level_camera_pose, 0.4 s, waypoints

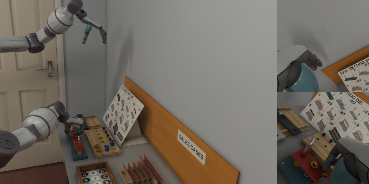R -336 822 1442, 4 100 3, 78 -5 63, 7, tips 24 38 133, 27 75 136, 9 56 78. L -279 300 1807, 0 100 0, -89 0 -45, 119, tips 22 14 152, 30 -130 154, 6 -130 154. Base. Camera 888, 2 34 94, 100 -5 0
R416706610504600503578495563007t500500500i500500500m500500500 L430575702500600500411500455119t500500500i500500500m500500500 B500500500

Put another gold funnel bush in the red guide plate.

R416706610504600503578495563013t500496500i499504500
